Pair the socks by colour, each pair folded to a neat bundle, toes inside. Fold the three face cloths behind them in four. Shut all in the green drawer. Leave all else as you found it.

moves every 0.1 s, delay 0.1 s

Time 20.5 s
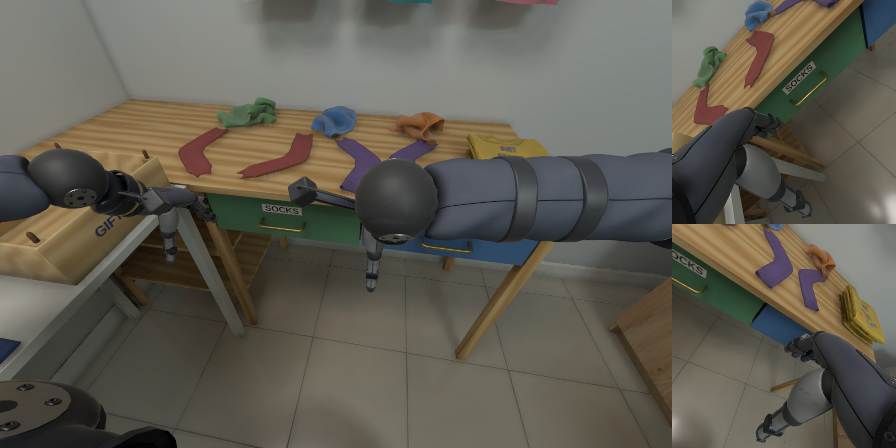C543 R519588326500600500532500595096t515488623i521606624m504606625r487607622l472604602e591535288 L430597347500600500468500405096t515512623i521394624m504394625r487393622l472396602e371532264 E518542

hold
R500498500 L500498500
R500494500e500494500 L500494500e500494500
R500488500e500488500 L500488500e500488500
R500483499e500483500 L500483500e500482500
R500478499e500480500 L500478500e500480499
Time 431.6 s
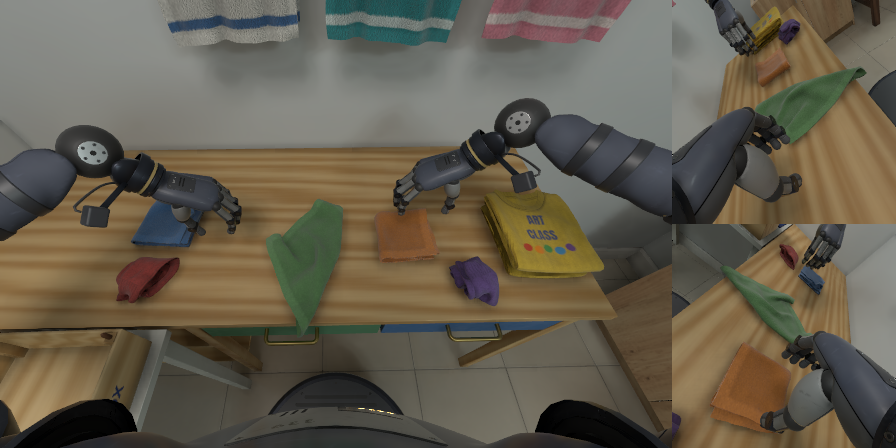C555 R548615341500600500400500503078t515500624i521593625m504593625r487594621l473592608e623563284 L439615330500600500401500485043t515482624i521425625m504424625r487424622l472423609e369569266 E500554

L491502504500501500500
hold
L500500500
hold
R499500501t500505500i500494500m500496500r500495500l500495501 L501500500t500501500i500499500m500499500r500499500l500499500
R491501504500498500500t500513500i500486500m500488500r500487500l500487501 L505502500
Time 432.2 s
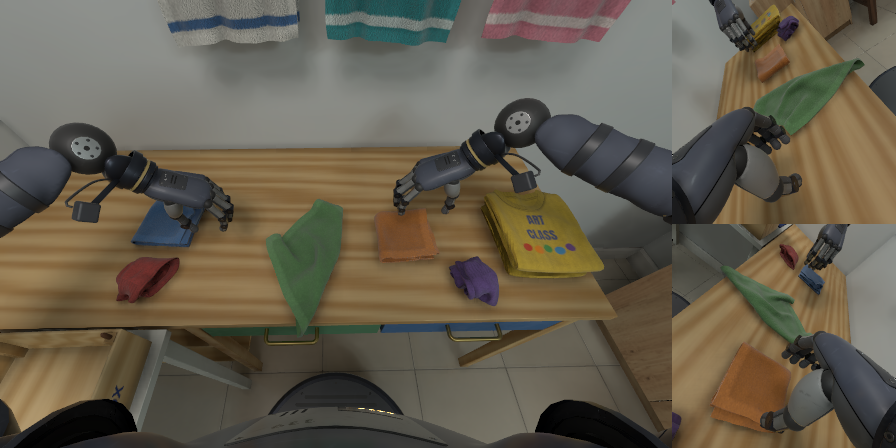C555 R547615341500600500400500503075t515501624i521591625m504592625r487593621l473590609e623563284 L436616332500600500401500486043t515482624i521425625m504424625r487424622l472422609e369569265 E500554

R482503508500496500500i500486500m500488500r500487500 L510504501l500499500
R472505514500494500500t500512500i500493500m500488500r500488500l499493499 L515507503500501499500e505504510
R465506517500492501500t500504500i500495500m500495500r500495500 L519508504500502499500
R462506519500491501500t500503500m500496500r500497500 L521508504
R462507518500491501500t500499500i500499500m500499500 L521508503500501499500
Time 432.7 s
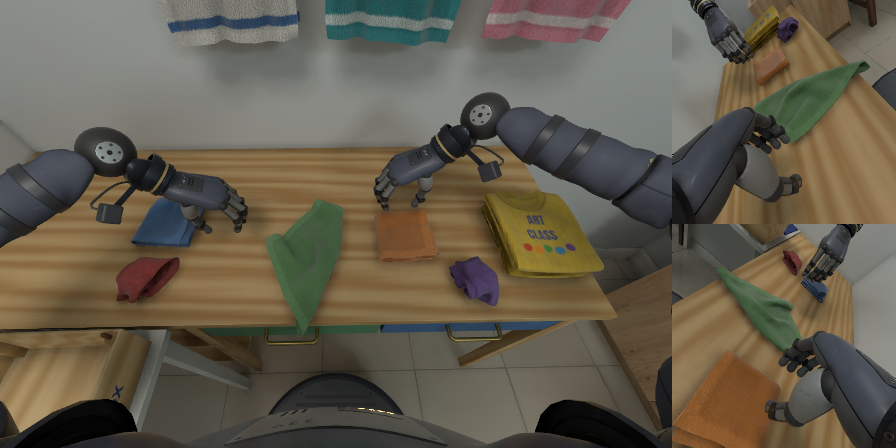C555 R533617348499600500400499491046t515515624i521576625m504578625r487578621l472578609e611567297 L445619333501600500401501488044t515483624i521424625m504423625r487424622l472422609e372572271 E500554

R462506518500491501500t500506500i500498500m500497500 L521508502500501499500
R461506518500491501500t500502500i500499500m500499500e460504525 L521509502500502499500
R461506518501492501500t500505500i500497500m500498500e458501524 L521509503
R462507519501492501500t500499500i500501500m500501500 L520510504501501499500
R464511518500491501500i500501500 L519511503501501499500
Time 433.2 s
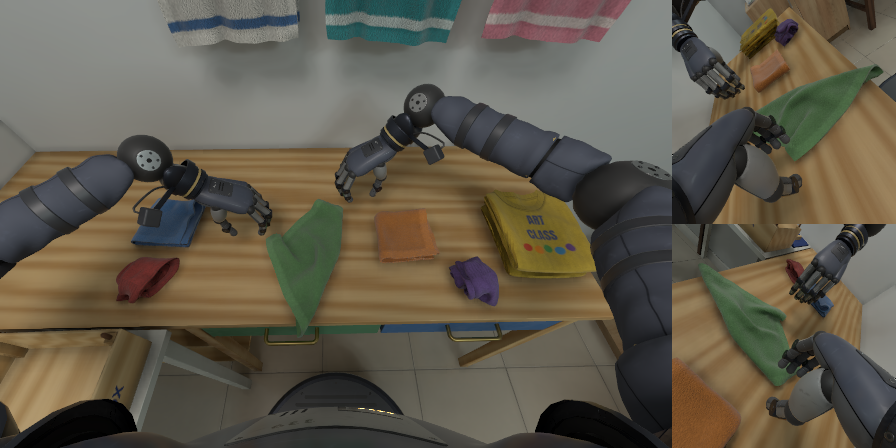C555 R512621358497600499403497475040t515519624i521574625m504575625r487577621l472578609e589570310 L456624334503600500401503490044t515483624i521424625m504423625r487424622l472422609e377578277 E500554

R465515517500491501500m500501500 L518513503500501499500
R470519515500493501500 L516513503500501499500
R475520512501494501500 L513512502
R482518509501495501500 L510510501500501500500
R488513506 L508507501
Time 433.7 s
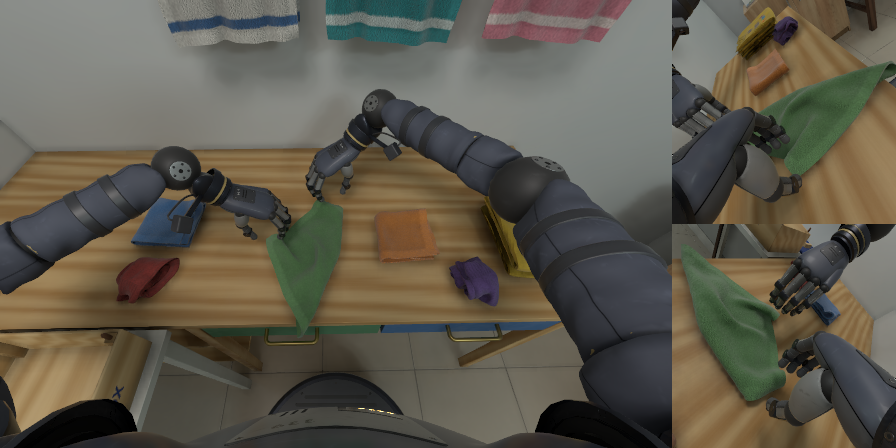C555 R497630366496600498408495462043t515518624i521576625m504576625r487577621l472578609e565574315 L464631336504600500400504492044t515483624i521424625m504423625r487424622l472422609e382582281 E500554

R494507503500499500500
R498502501500499500500 L502501500
hold
hold
R505494493501502499500t500496500i500504500m500504500r500504500l500505500 L500499500500503499500m500501500
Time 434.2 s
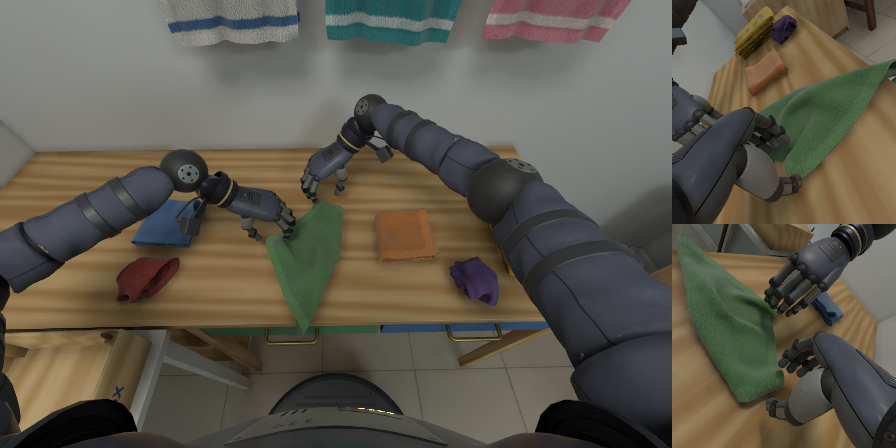C555 R496632366495600498408495461043t515518624i521576625m504576625r487577621l472578609e561574316 L465632336504600500400504492044t515483624i521424625m504423625r487424622l472422609e383583282 E500554

R509488484501503498500t500495500i500506500m500505500r500505500l500506500e537494497 L499499500500506499500
R514483473501505498500 L499499501500509500500
R514481465501507498500 L499500501500512500500
R510484459501508498500 L499500501500513499500
R504489456500508498500t500499500 L499500500500513499500
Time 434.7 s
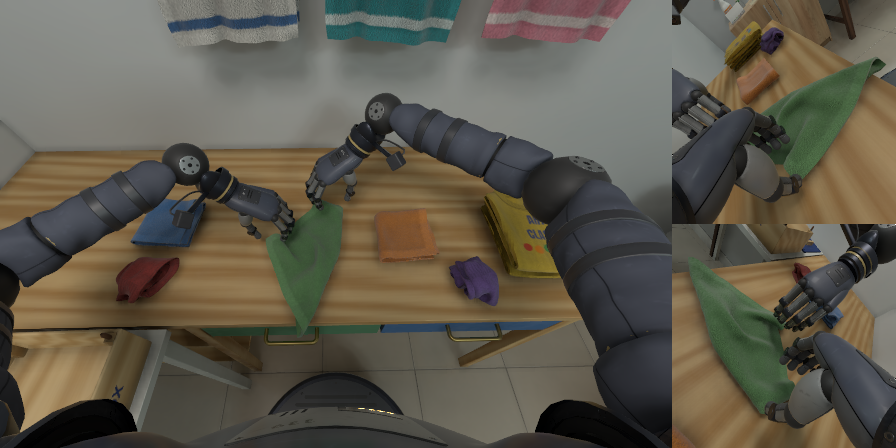C555 R501624352500600501404500471053t515513624i521581625m504581625r487582621l472584609e584571312 L464631336505600499401505510044t515483624i521424625m504424625r487424622l472422609e385584285 E500554

R499495454500508499500e531494489 L498500501500513500500
R496497454500508500500e525494490 L498500501500512500500t500499500
R496498453499508501500e522496490 L498500501500512500500
R495499454499508501500 L499500501500513499500
R495499454499507500500 L499500501500513499500
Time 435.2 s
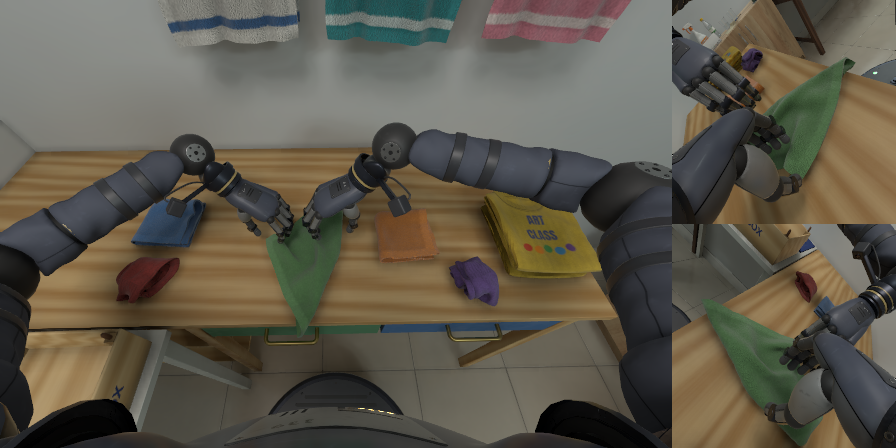C555 R500622328500600501401500485054t515512624i521581625m504581625r487582621l472584609e597568307 L463631337506600498406506533043t515482624i521424625m504424625r487424622l472422609e389584289 E500554

R494500455499507500500 L498500501500512500500e508497510
R491502456499507500500 L498500501500513500500
R488505456500507500500 L498500501500513500500
R483508458500506501500 L499500501499512500500
R480511461499505501500 L498500501499512500500
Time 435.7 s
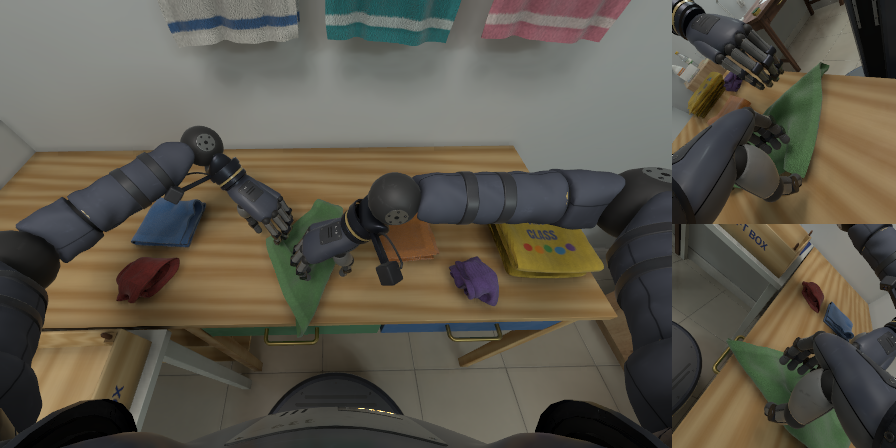C555 R494624304500600501400500498054t515512624i521581625m504581625r487582621l472584609e597571306 L463632337506600496416507554043t515482624i521424625m504424625r487424622l472422609e394584294 E500554

R479512466499504501500 L499500501500512499500
R481512470500503501500 L499500501500510499500
R485509476500502501500 L499500501500508500500
R489506483 L500500500500506500500
R494503491500501500500 L500500500
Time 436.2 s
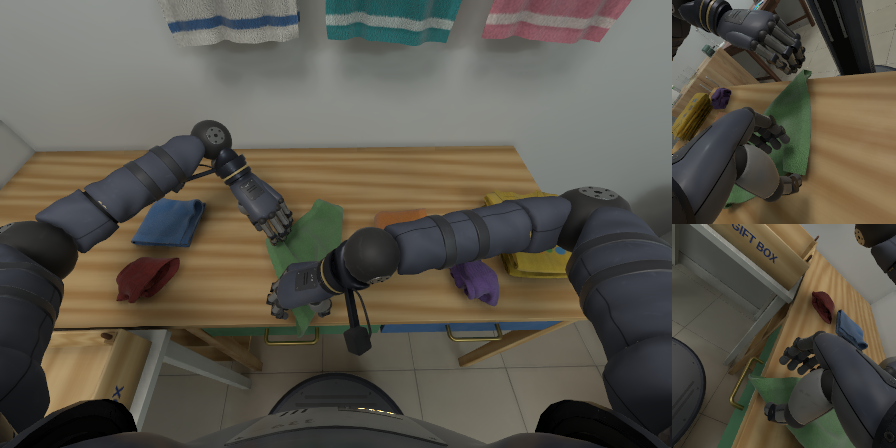C555 R485629290498600501400498503054t515512624i521581625m504581625r487582621l472584609e588581307 L462632338506600495426508567043t515482624i521424625m504424625r487424622l472422609e397584297 E500554

hold
hold
hold
R501504500 L500503500
R501509500 L500506500
R500514501 L501510499500500501500
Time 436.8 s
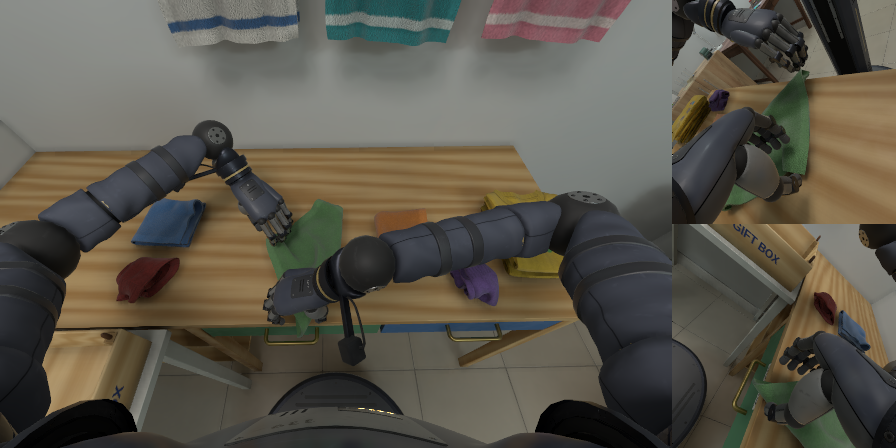C555 R484631289499600501400499503054t515512624i521581625m504581625r487582621l472584609e588583307 L462633338506600495427508568043t515482624i521424625m504424625r487424622l472422609e398584297 E500554

R500516501e502506497 L502512499
R501516500e502505497 L501512500
R501515500500500501500 L501510500
R500512500 L501508499
R500508500 L501506499
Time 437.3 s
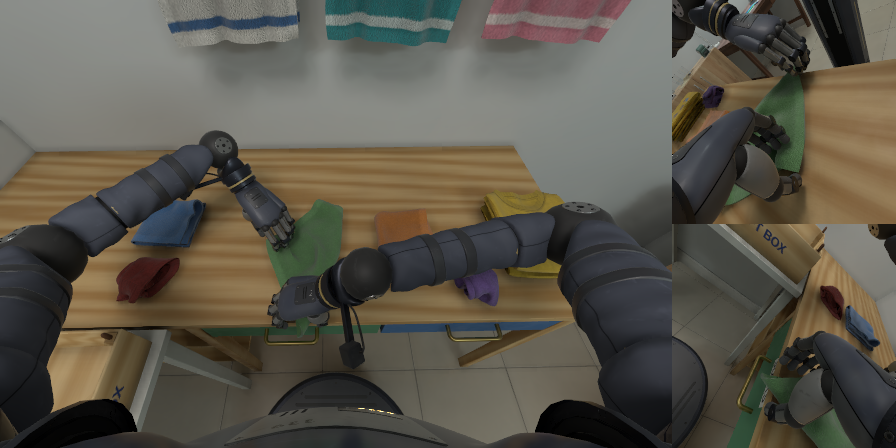C555 R485639289498600500400498503054t515512624i521581625m504581625r487582621l472584609e588586304 L463639337505600495427507568043t515482624i521424625m504424625r487424622l472422609e399587297 E500554

R500504500 L500503500
hold
R500500500
L500500500
Rt500504500i500496500m500496500r500496500l500497500
Rt500505500i500495500m500495500r500495500l500496500
Rt500505500i500495500m500495500r500495500l500496500
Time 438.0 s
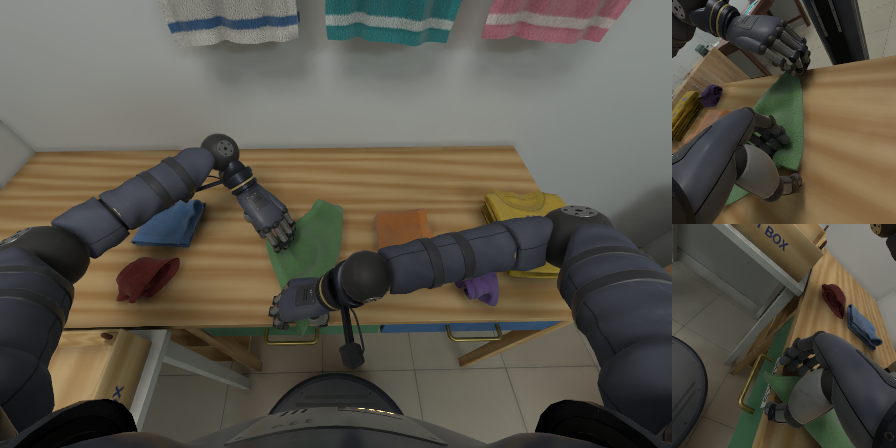C555 R485641290498600500400498503048t515515624i521578625m504578625r487579621l472581609e588587304 L463640337505600495427507568043t515482624i521424625m504424625r487424622l472422609e399587297 E500554

Rt500504500i500495500m500495500r500495500l500496500
Rt500504500i500496500m500495500r500495500l500496500
Rt500504500i500496500m500495500r500495500l500496500
Rt500504500i500496500m500495500r500496500l500496500
Rt500504500i500496500m500495500r500496500l500495500
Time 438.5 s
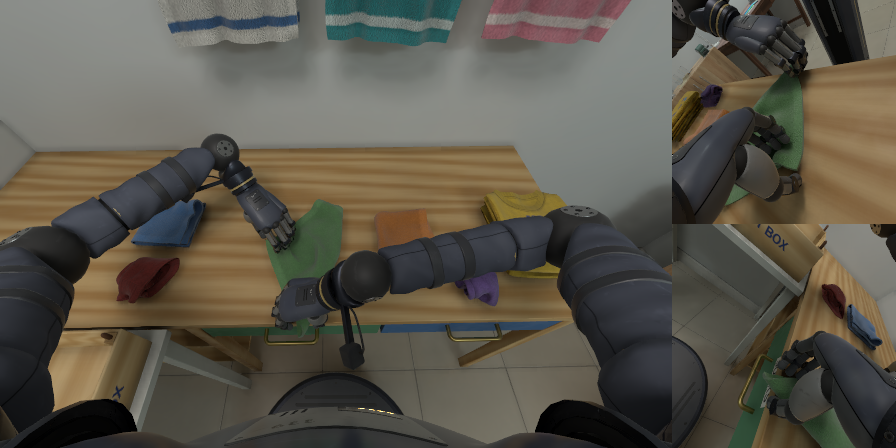C555 R485641290498600501400498503034t515521624i521572625m504570625r487571621l472575609e588587304 L463640337505600495427507568043t515482624i521424625m504424625r487424622l472422609e399587297 E500554

Rt500504500i500496500m500495500r500496500l500495500
Rt500505500i500496500m500495500r500496500l500495500
Rt500505500i500496500m500495500r500496500l500495500
Rt500505500i500496500m500495500r500496500l500495500
Rt500505500i500496500m500495500r500496500l500494500
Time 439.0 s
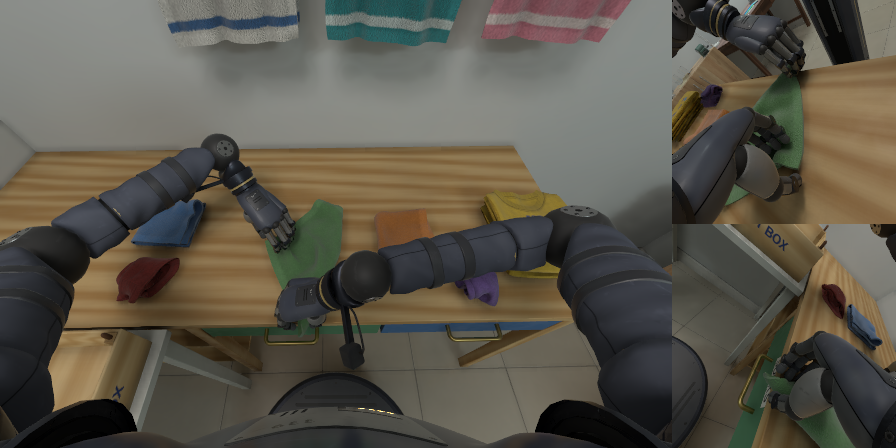C555 R485641290498600501400498503020t515528625i521565625m504562625r487565621l472567609e588587304 L463640337505600495427507568043t515482624i521424625m504424625r487424622l472422609e399587297 E500554

Rt500505500i500496500m500495500r500496500l500494500
Rt500505500i500496500m500495500r500496500l500494500
Rt500505500i500496500m500494500r500495500l501494500
Rt500505500i500496500m500494500r500495500l501494500
Rt500505499i500496500m500494499r500495500l500494500
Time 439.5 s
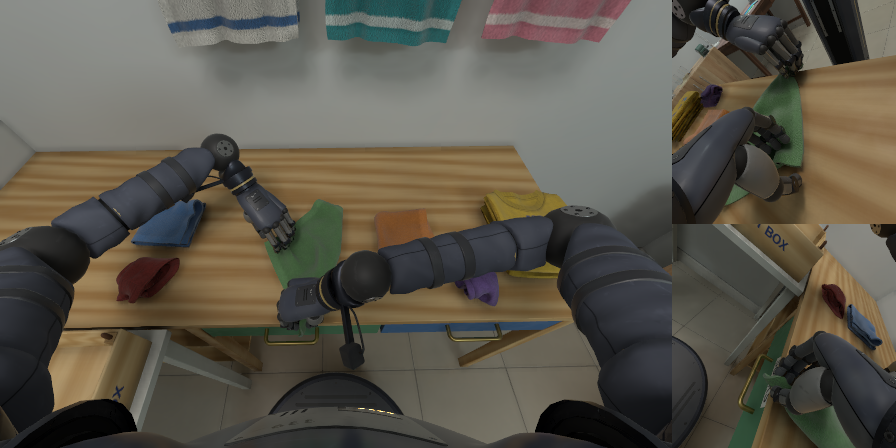C555 R485641290498600501400498503006t515535625i521559625m504554626r487558621l473557610e588587304 L463640337505600495427507568043t515482624i521424625m504424625r487424622l472422609e399587297 E500554

Rt500506499i500495500m500494499r500495500l500494500
Ri500495500m500494499r500495500l500494500
Rt500505500i500495500m500494499r500495500
Rt500501500i500494500r500495500
Rt500502499i500493499r500495500
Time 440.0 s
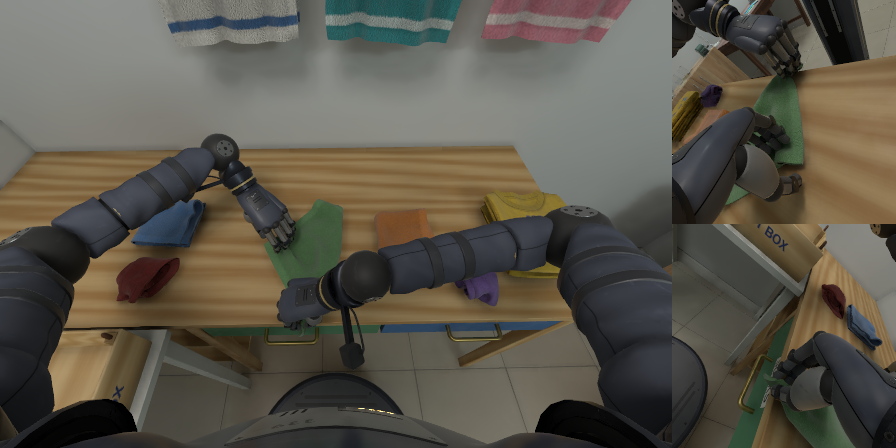C555 R485640290498600501400498503002t515535626i521555627m504550627r487551622l472549610e588587304 L463640337505600495427507568043t515482624i521424625m504424625r487424622l472422609e399587297 E500554

Rt500505498i500493498m500497498
Rt501518495i499492497m500495497
Rt503529490i498488495m501492496
Rt504536485i498483492m501490495
Rt504534484m501489494
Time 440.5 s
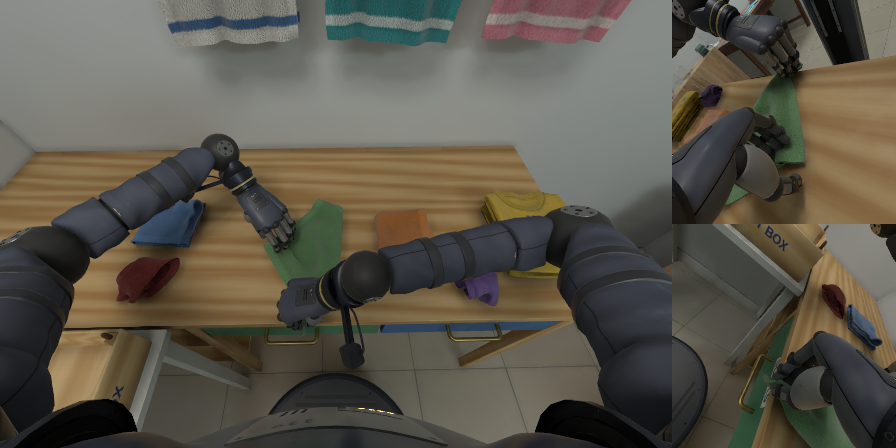C555 R485640290498600501400498503000t514538625i520553626m504550627r487547622l472549610e588587304 L463640337505600495427507568043t515482624i521424625m504424625r487424622l472422609e399587297 E500554

hold
Ri502481492
hold
hold
hold
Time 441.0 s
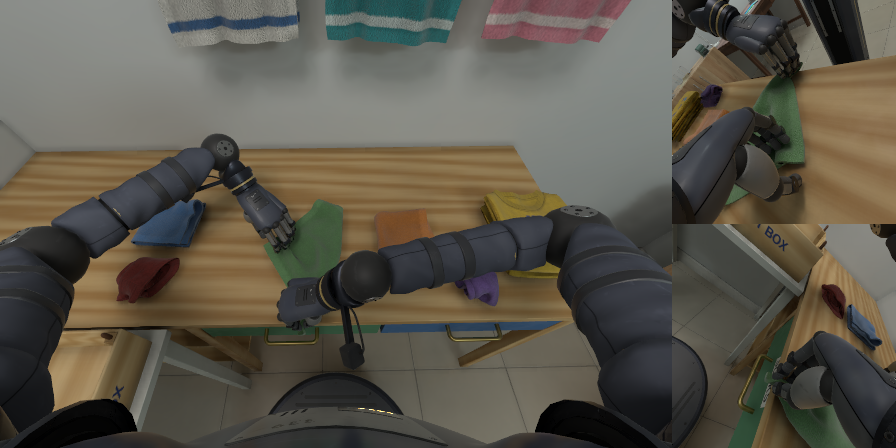C555 R485640290498600501400498503000t515540624i522553626m501550626r487547622l472549610e588587304 L463640337505600495427507568043t515482624i521424625m504424625r487424622l472422609e399587297 E500554

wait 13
L500502500501501500500
L500503500
hold
hold
hold
L500501500
L500503500m501500500
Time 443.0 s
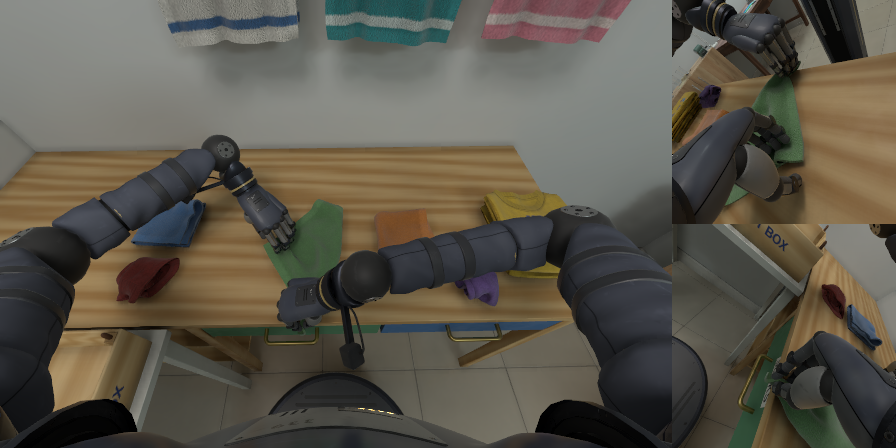C555 R485640290498600501400498503000t515540624i522553626m501550626r487547622l472549610e588587304 L463640337505600496427507568043t515482624i521424625m504424625r487424622l472422609e399587297 E500554

L500504500
L500505499
hold
L499504500500500501500m500499501
L499504500
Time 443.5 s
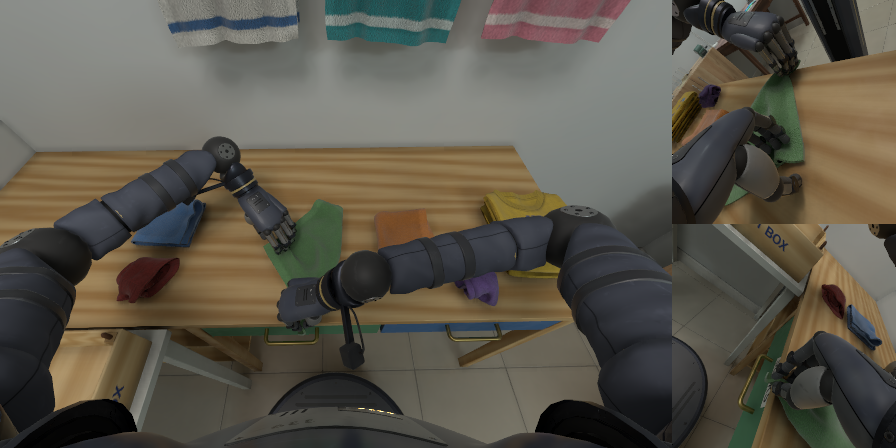C555 R485640290498600501400498503000t515540624i522553626m501550626r487547622l472549610e588587304 L463641338505600496427507568043t515482624i521424625m504425625r487424622l472422609e399588297 E500554

Lm500499502
hold
Lt500501500
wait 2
L500504499t500495500i500505500m500504501r500506500l500505500
L500504498m500505500
L501504498t500495500i500505500m500505500r500506499l500505500
L501504498t500496500i500505500m500505500r500506500l500505500
L501504498t500496500i500505500r500506500l500505500
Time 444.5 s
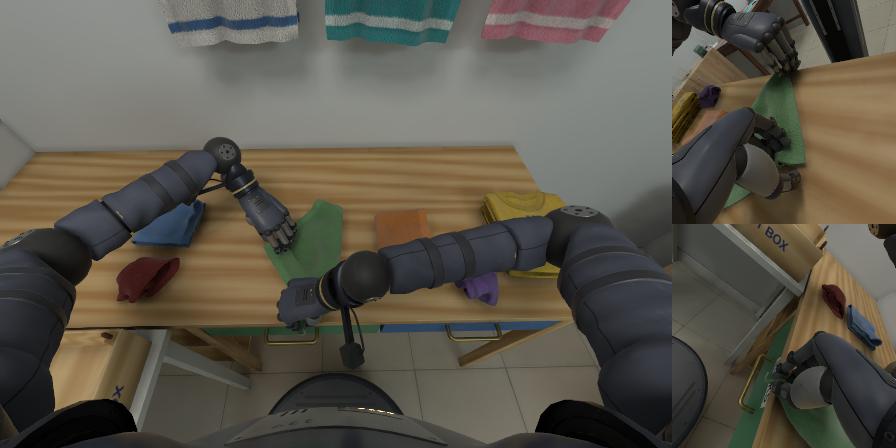C555 R485640290498600501400498503000t515540624i522553626m501550626r487547622l472549610e588587304 L464641337506600496427507568032t515477624i521430625m504429625r487431622l472428609e399588297 E500554

L501504498t500496500i500505500m500504501r500505500l500505500
L501504498t500495500i500505500r500506500l500505500
L502504498t500495500i500506500m500503501r500506500l500505500
L502504498t500495500i500506500m500503501r500506500l500505500
L502504497t500495500i500506500m500503501r500506500l500505500
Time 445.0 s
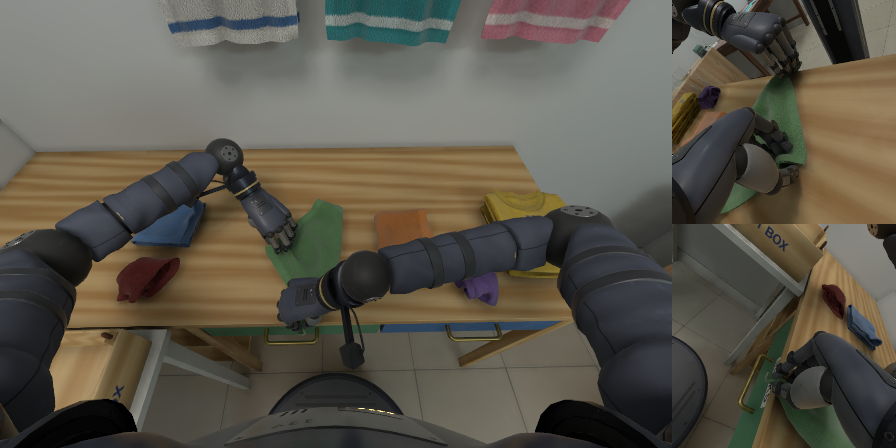C555 R485640290498600501400498503000t515540624i522553626m501550626r487547622l472549610e588587304 L465641336505600496427507568018t515470625i521438626m504435624r487441622l472436609e399588296 E500554

L501505497t500495500i500506500m500503501r500506500l500505500
L501504498t500495500i500507500m500503502r500506500l500505500
L501504498t500495500i500507500m500502502r500506500l500506500
L501505498t500494500i500508499m500503501r500506500l501506500
L501505498t500494500i500509498m500503501r500505499l501506500
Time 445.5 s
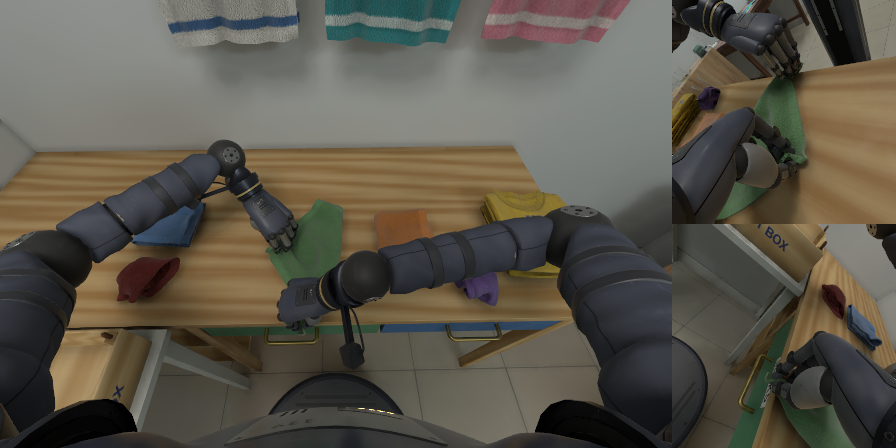C555 R485640290498600501400498503000t515540624i522553626m501550626r487547622l472549610e588587305 L466641335505600496427507568005t515464625i521446627m504442624r487450622l472445609e399589296 E500554

Lt500493499m500503501l500506500
L499504500t500494499i500504499m500503501
Lt501489497i499507498m500499501r500499500l500501500
Lt502477492i498513495m500502499l501500500
Lt504467486i497519492m500505498
L499504500t504465484i497520491m500506498
Lr500501500
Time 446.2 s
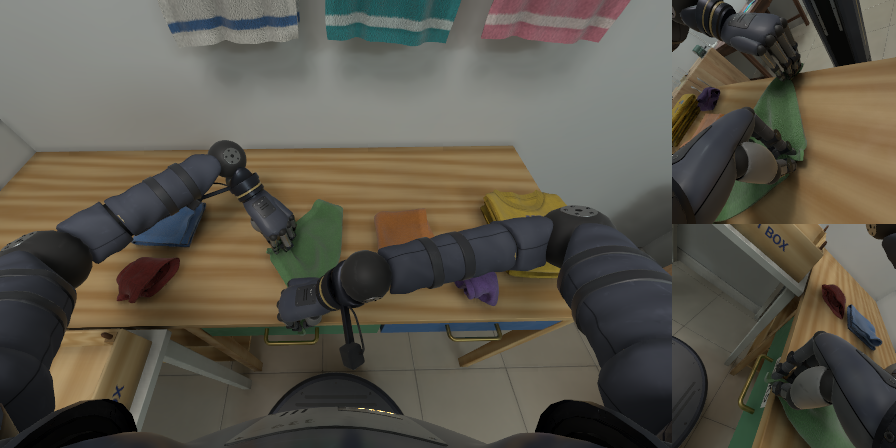C555 R485640290498600501400498503000t515540624i522553626m501550626r487547622l472549610e588587304 L466641334505600496427506568000t515462625i522448626m504445624r487452621l473450610e399589296 E500554

Ll500501500
R500497501499499500500 L499500500500499501500
R501491501499498499500 L498494499500497502500
R503481503500498499500 L497484499501494502500
R505471503500496499500 L497472498502491503500
R506466504500495499500 L497464497502490503500
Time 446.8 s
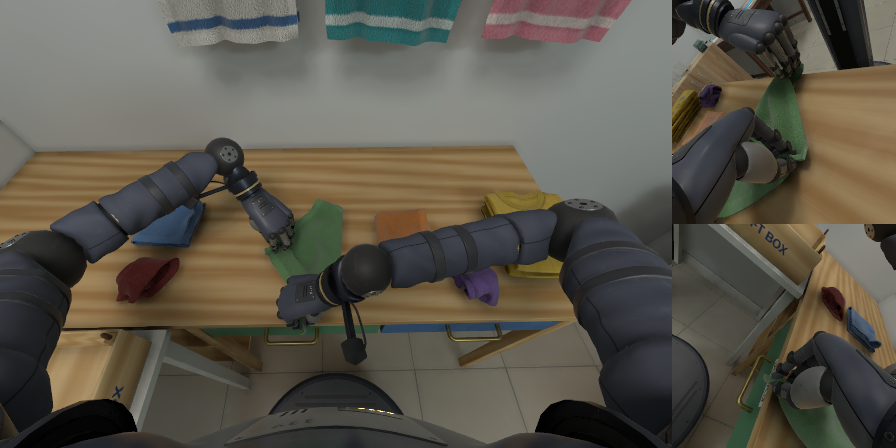C555 R486635290499600500400499500000t515540624i522553626m501550626r487547622l472549610e589581306 L466636334503600497423504564000t515461625i522448626m504445624r487453621l473451610e396586294 E500554

R507465505500495499500 L497463497502489503500
R509466506500495499500 L497466496501488502500
R510469506499495499500 L497468496500488501500
R512471507499495500500 L497470494500488500500
R515472508500494500500 L498471492500487500500
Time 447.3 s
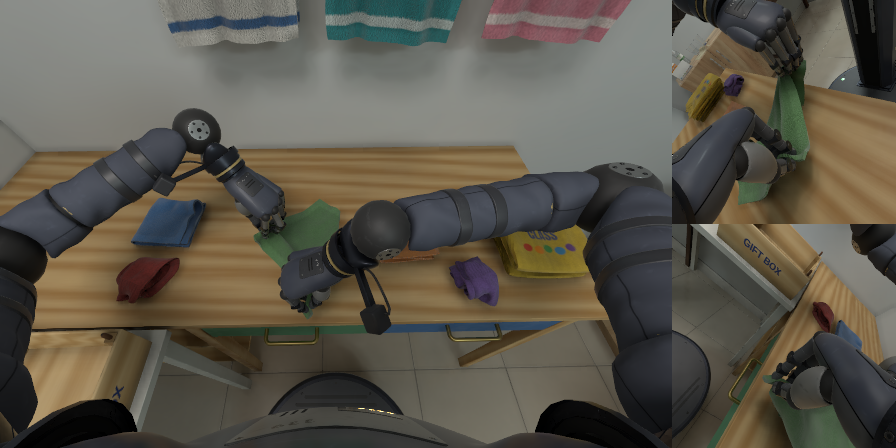C555 R490617293500600499400500491000t515540624i522553626m502550626r487547622l472549610e594567309 L464618332499600500411499546000t514461625i522448626m504445624r487453621l473451610e389579291 E500554

R517472509500494500500 L498472491500485500500e484485490
R518471510500494500500 L498471490500485500500
R518471512500493500500 L497472489499485500500
R518472512500493499500 L497472488499485499500
R517473512500494499500e511484494 L497473489500485499500
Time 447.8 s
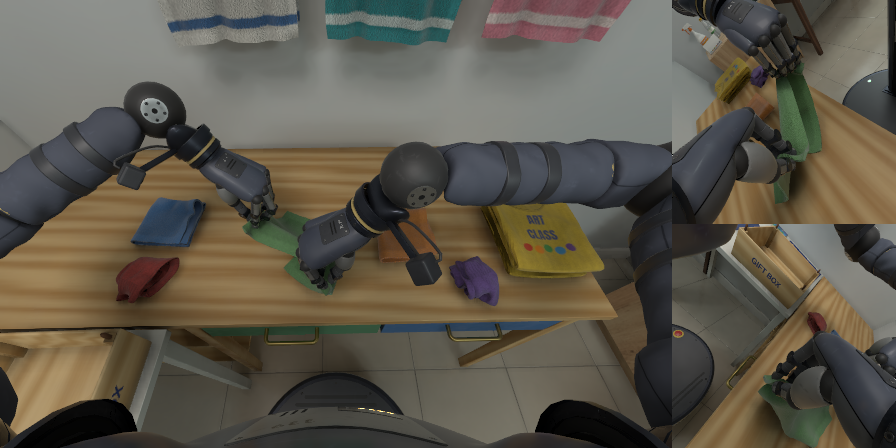C555 R499601298500600500402500479000t515540624i522553626m502549626r487547622l472549610e602558305 L462602327499600499402499520000t514461625i522448626m504445624r487453621l473451610e380572286 E500554

R515473511500494500500e511486494 L498474489500486500500
R514473511499494500500e508487495 L498473489500486500500
R513473511499493499500e504490498 L499472489500486500500
R512472511500493499500e501490499 L499472489500486500500e496492495
R511471512500493499500e500490500 L499471487499486500500e494487494
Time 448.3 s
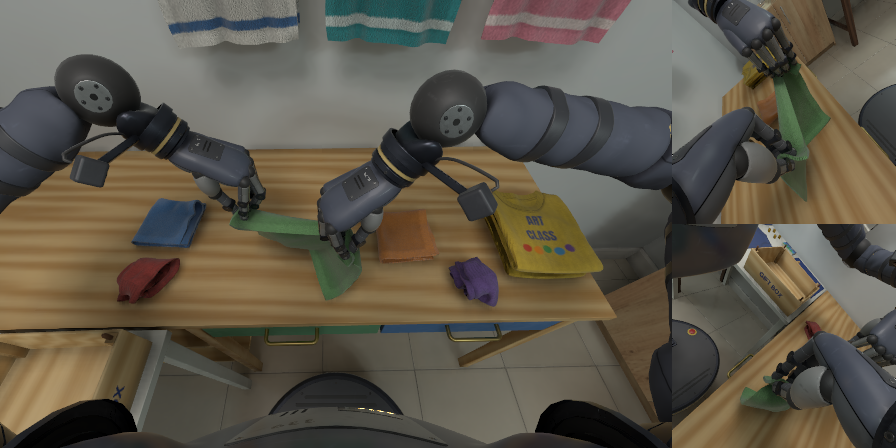C555 R507587304500600499406500467000t515540624i523553626m502549626r487549623l472549610e606552303 L462588321500600500400500494000t513460625i522448626m504444625r487453621l473451610e375566281 E500554

R511470513500493499500r502494497e499488500 L500470487499486500500e495489496
R511471512500493500500 L500471487500486500500e495483495
R510473511500494500500 L500474488500487501500e496483497
R509476510500495499500 L500476489500489501500e497485498
R507482508500496499500 L500482492499492501500e498490500
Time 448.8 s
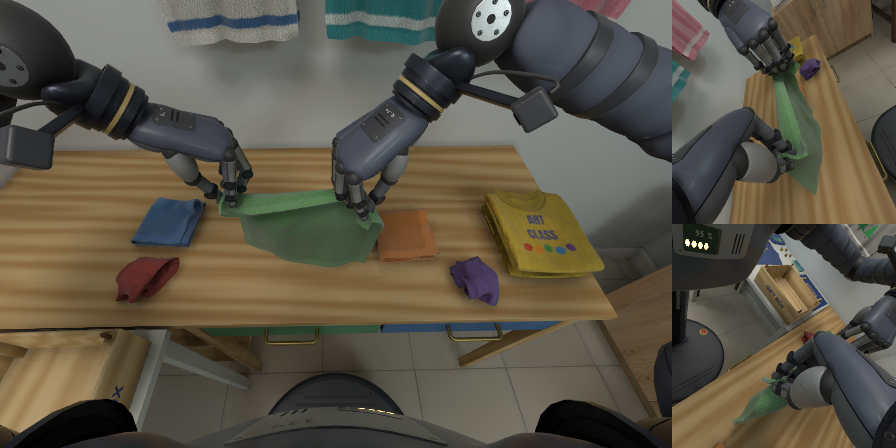C555 R512571310500600499411499455000t515540624i523553626m502549626r487551623l472549610e605546304 L462572314500600500405500469000t513459625i523446627m504444625r487453621l473451610e373557279 E500554

R505488506500498499500 L498488495499494501500m501507497
R504493504500499499500 L498494496i496523490
Rr501492496 L498498498500499501500
hold
L498501500
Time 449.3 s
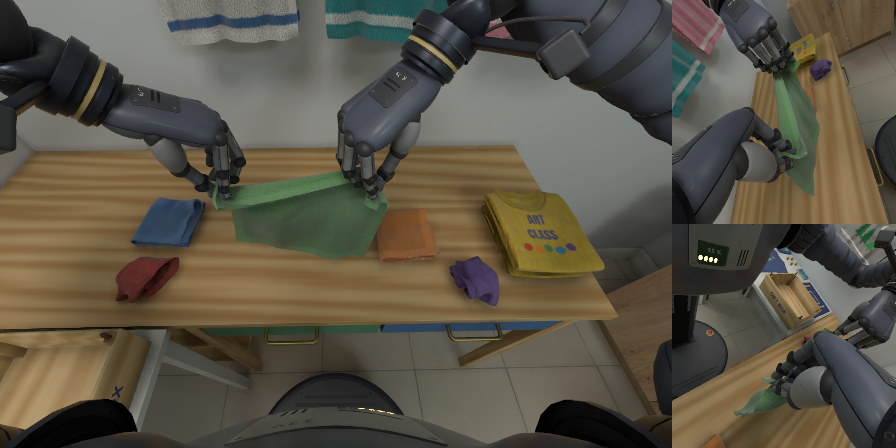C555 R514566312500600499413500451000t515541624i523553626m501550626r486553624l472549610e603544304 L462567312501600500408501462000t513458624i522445627m504443625r487453621l473451610e373555279 E500554

hold
hold
hold
hold
hold
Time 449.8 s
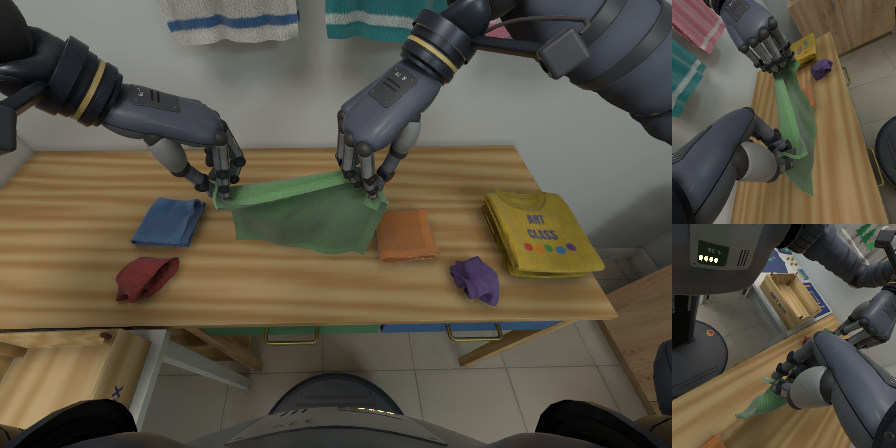C555 R514566312500600499413500451000t515541624i523553626m501550626r486553624l472549610e603544304 L462567312501600500408501461000t513458624i522445627m504443625r487453621l473451610e373555279 E500554

hold
hold
hold
hold
hold
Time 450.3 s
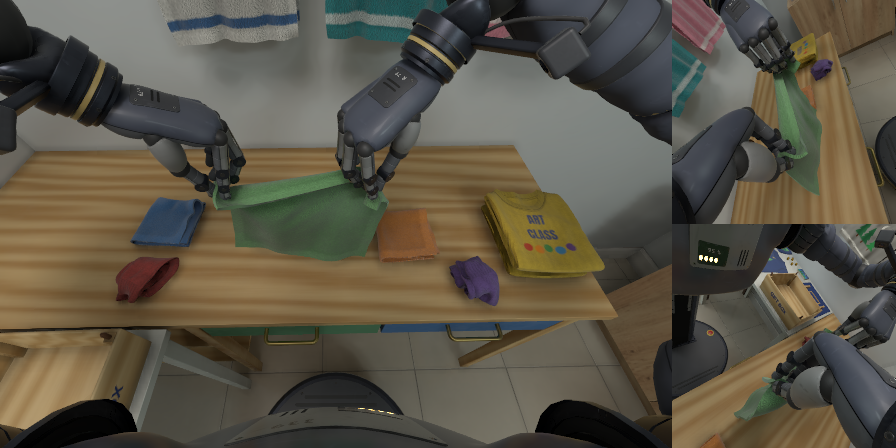C555 R514566312500600499413500451000t515541624i523553626m501550626r486553624l472549610e603544304 L462567312501600500408501461000t513458624i522445627m504443625r487453621l473451610e373555279 E500554

L498501500
hold
hold
hold
hold
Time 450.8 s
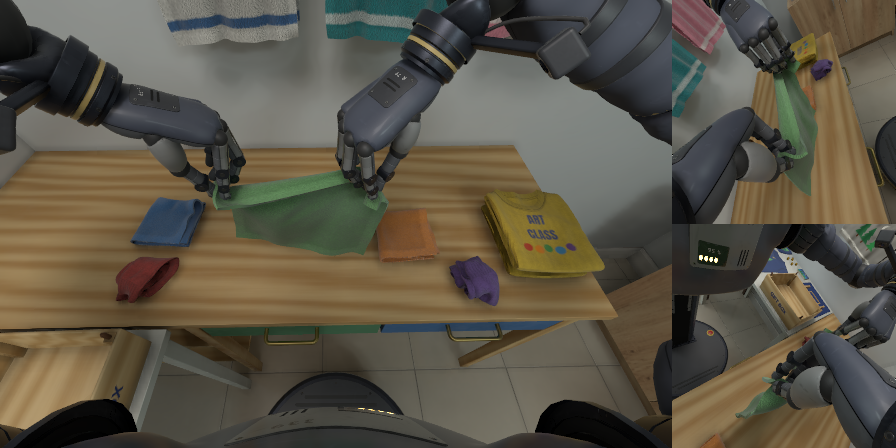C555 R514566312500600499413500451000t515541624i523553626m501550626r486553624l472549610e603544304 L462567312501600500408501461000t513458624i522445627m504443625r487453621l473451610e373555279 E500554

hold
hold
hold
hold
hold
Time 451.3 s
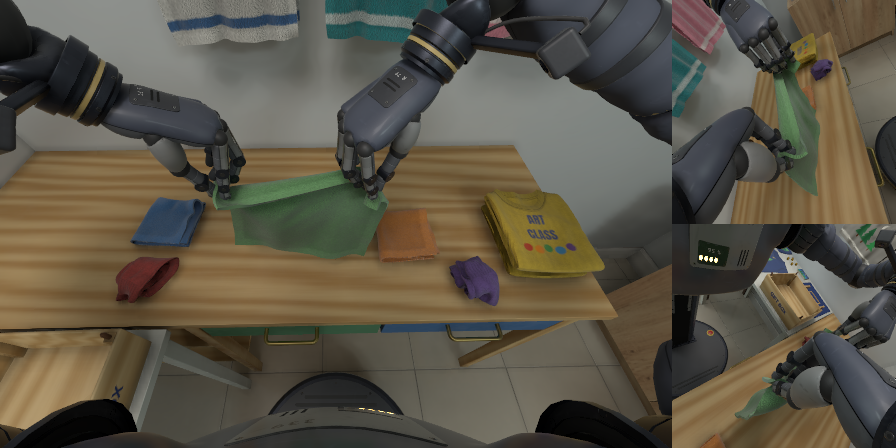C555 R514566312500600499413500451000t515541624i523553626m501550626r486553624l472549610e603544304 L462567312501600500408501461000t513458624i522445627m504443625r487453621l473451610e373555279 E500554

hold
hold
hold
hold
hold
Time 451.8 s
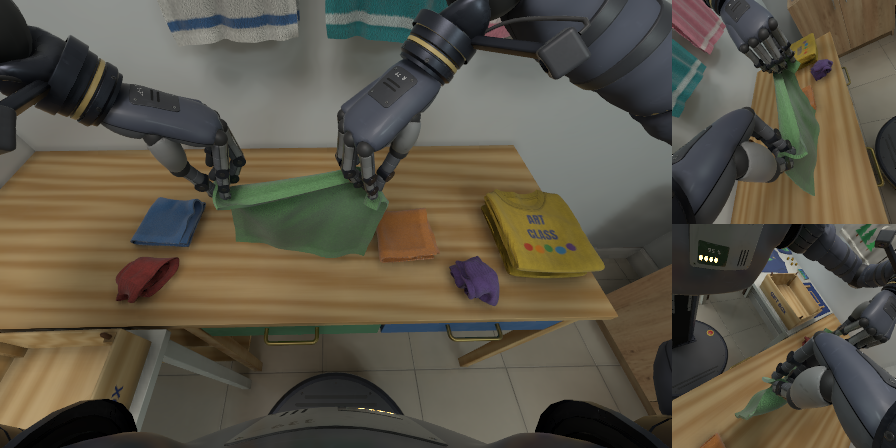C555 R514566312500600499413500451000t515541624i523553626m501550626r486553624l472549610e603544304 L462567312501600500408501461000t513458624i522445627m504443625r487453621l473451610e373555279 E500554

hold
hold
hold
hold
hold
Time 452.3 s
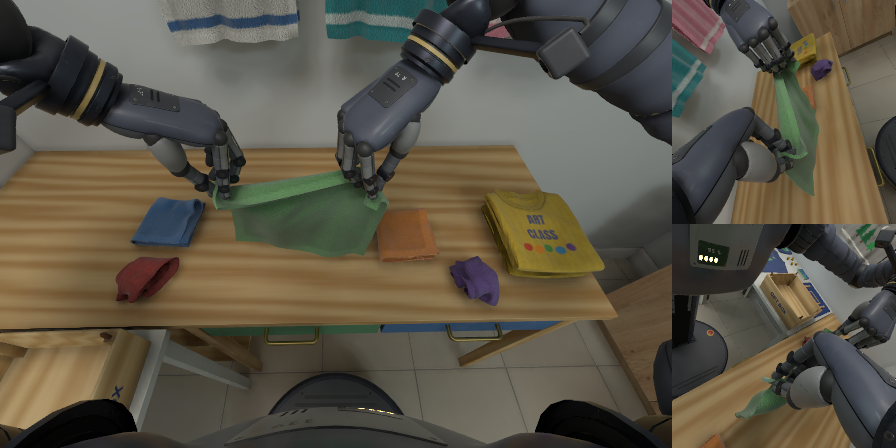C555 R514566312500600499413500451000t515541624i523553626m501550626r486553624l472549610e603544304 L462567312501600500408501461000t513458624i522445627m504443625r487453621l473451610e373555279 E500554

R501502500 L498502499
R499504496500503500500 L498507495500503501500
R496508491501504500500 L497514491500506501500
R493513486501504499500 L496523485500509501500
R490517482501504499500 L495531481500511501500
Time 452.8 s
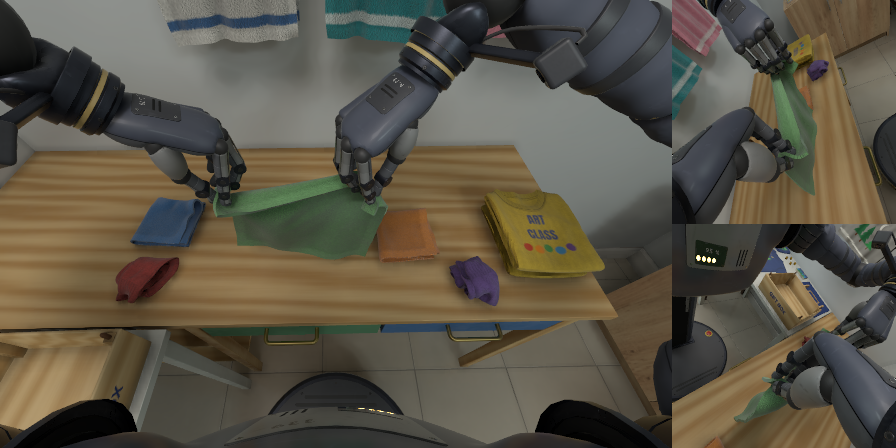C555 R512568310500600500412500453000t515541624i523553626m501550626r486552623l472549610e604545304 L462571309501600500406500466000t513458624i522445627m504443625r487453621l473451610e371557275 E500554

R490520483500504500500 L495534482500510501500
R493521487500504500500 L496533487500508501500
R497524494 L498532494500505501500
R500526500 L499530499
R501525503e504510498 L499526502
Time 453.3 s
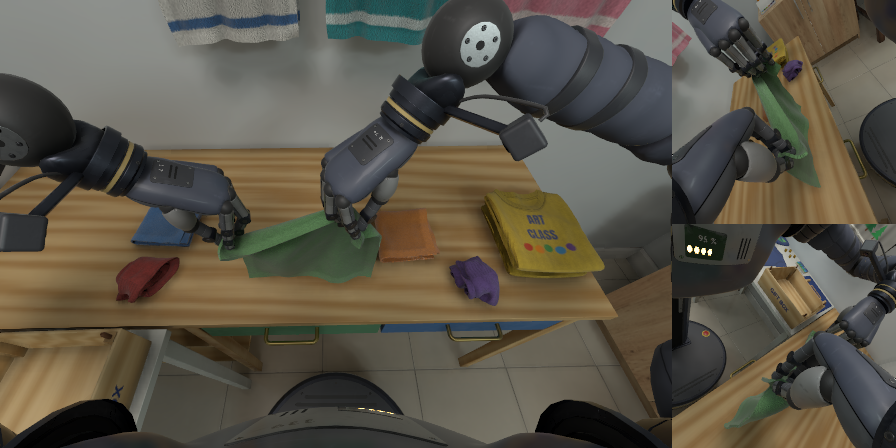C555 R508579303501600500410501456000t515541624i523553626m501550626r486551623l473549610e604550304 L461587303500600500402500479000t513458624i522445627m504444625r487453621l473451610e368561267 E500554

R500520505 L499521504
R500513506 L499513506
R501507508 L499507508
R501504512 L499504512
R500503515 L499504515500500501500
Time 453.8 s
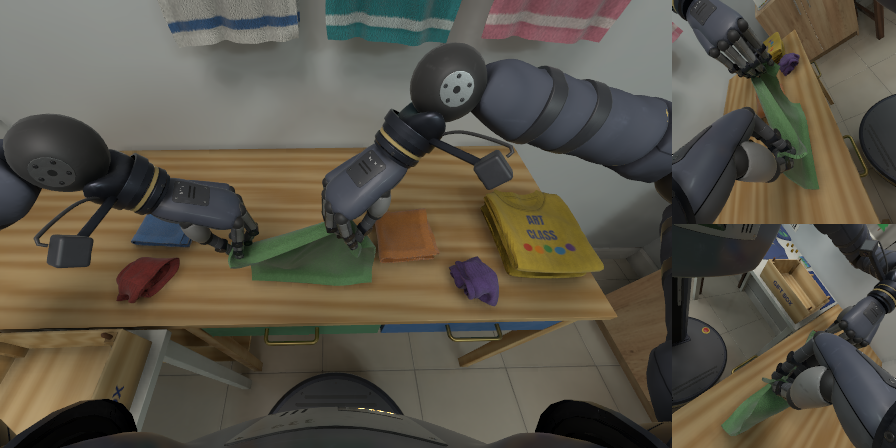C555 R508587307500600500410500456000t515541624i523553626m501550626r486551623l473549610e604553304 L461595306500600500402500479000t513458624i522445627m504444625r487453621l473451610e369564268 E500554

R500502518 L498503518500499501500
R500501519 L498502519
R500501521 L499502520500499500500
R501502521 L499503521
R501502521 L499504520
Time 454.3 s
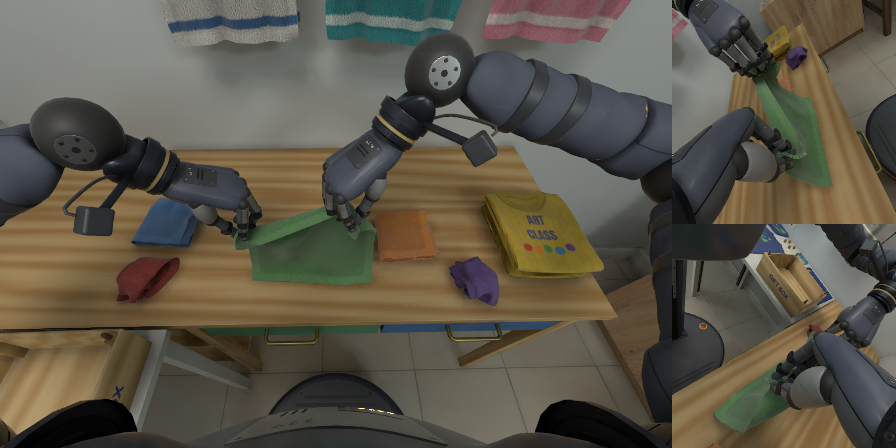C555 R508588316500600500410500456000t515541624i523553626m501550626r487551623l473549610e601555306 L461595316500600500403500476000t513457624i522445627m504443625r487453621l473451610e372566273 E500554

R500503521e496497503 L499504519500499501500
R500505520e496499503 L498505518e505502509
R500506519 L498507517
R501508519 L499509517501500501500
R501512519 L499512516500499501500
